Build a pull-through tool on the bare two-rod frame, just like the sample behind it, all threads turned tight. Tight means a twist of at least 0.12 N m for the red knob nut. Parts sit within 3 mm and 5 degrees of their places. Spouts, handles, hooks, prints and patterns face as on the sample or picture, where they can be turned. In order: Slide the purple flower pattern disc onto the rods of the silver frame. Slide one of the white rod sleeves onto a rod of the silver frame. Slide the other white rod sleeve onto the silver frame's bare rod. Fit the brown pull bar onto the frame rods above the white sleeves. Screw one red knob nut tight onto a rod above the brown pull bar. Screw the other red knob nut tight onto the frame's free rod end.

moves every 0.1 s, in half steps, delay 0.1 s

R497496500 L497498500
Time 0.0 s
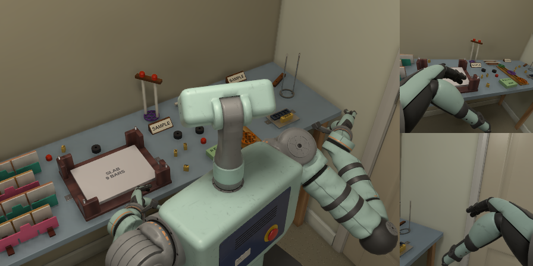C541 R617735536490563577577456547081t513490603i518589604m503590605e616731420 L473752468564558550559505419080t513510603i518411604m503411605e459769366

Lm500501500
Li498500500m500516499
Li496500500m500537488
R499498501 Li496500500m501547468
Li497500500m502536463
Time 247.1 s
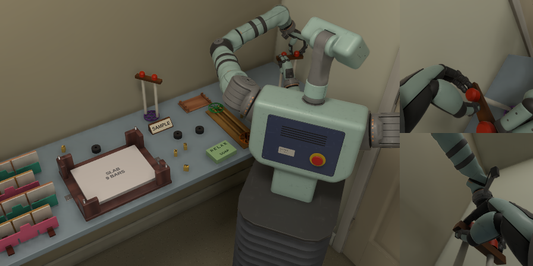C541 R591754665477500597500400500002t513529604i513548606m506538552e648767566 L608748668499600500406499467030t512482604i520439605m505439605e525721626

L500498497499406499500
L501496499500406500500
L503496497500404500500
L503496497500404500500
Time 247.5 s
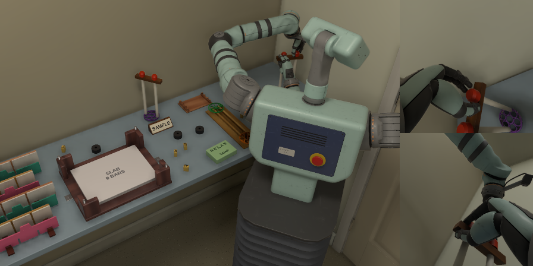C541 R591754665478500597500400500002t513529604i513548606m506538552e648767566 L608748668500600500450500413031t512482604i520439605m505439605e526713626

L503496497500404500500
L501496499500404500500
L500496497499404501500
L501496496500410503500
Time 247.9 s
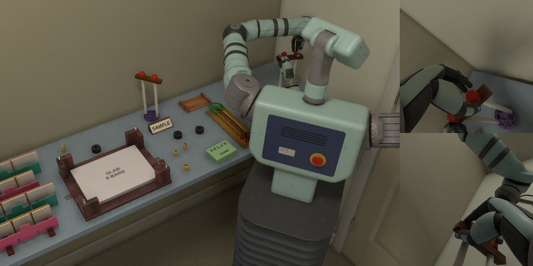C541 R591754665478500597500400500002t513529604i513548606m506538552e648767566 L608748668501600500520500402031t512482604i520439605m505438605e539705626

L501494496501444501500
hold
hold
L499498499499500501500
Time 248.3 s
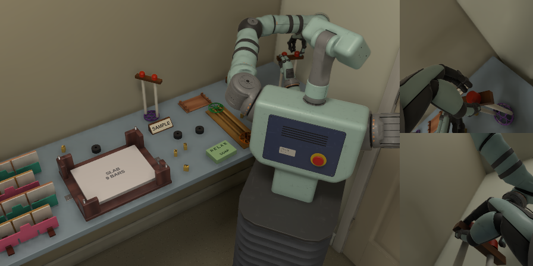C541 R591754665478500597500400500002t513529604i513548606m506538552e648767566 L609747668500600501559500419031t512482604i520439605m505438605e551699625

L500498497
hold
hold
hold
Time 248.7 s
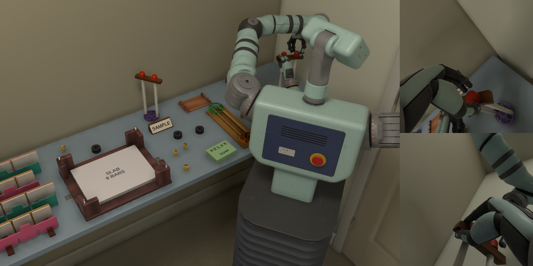C541 R591754665478500597500400500002t513529604i513548606m506538552e648767566 L608748668500600500559500419031t512482604i520439605m505438605e551699624

hold
L500498500
hold
hold
hold
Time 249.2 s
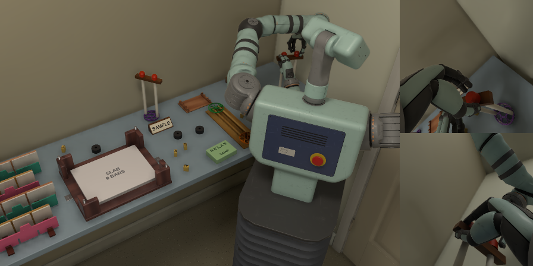C541 R591754665478500597500400500002t513529604i513548606m506538552e648767566 L608748668500600500559500419031t512482604i520439605m505438605e551699625

Lt500494500i500506500m500505500
L501498496t500489500i500511500m500510500
L501498496500502500500i500511500m500511500
L501496496500504500500t501498499i499499499m500498500
L500496497500504500500t501495498i499498499m500497499
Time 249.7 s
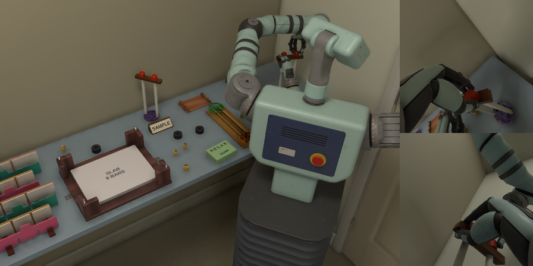C541 R591754665478500597500400500002t513529604i513548606m506538552e648767566 L609748668500600500558500418017t512476605i521447606m506446606e551699625

L500498497500510500500t501489496i499501498m500500498
L500498497500548500500t501491497
L499496496500588500500t500494499i500505499m500504499
L497496497501604499500t499494499i499506499
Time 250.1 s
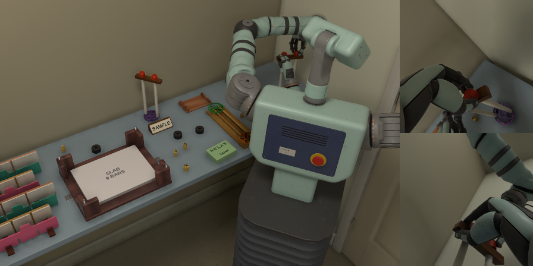C541 R591754665477500597500400500002t513529604i513548606m506538552e648767566 L609748668499600499535500406017t514473603i520444605m506443604e547701626

L497496497500608497500t499492498m499505499
L499496499499610499500t500490497i499506499
L501496499500610500500
L501496499501610499500t500489497m500505499
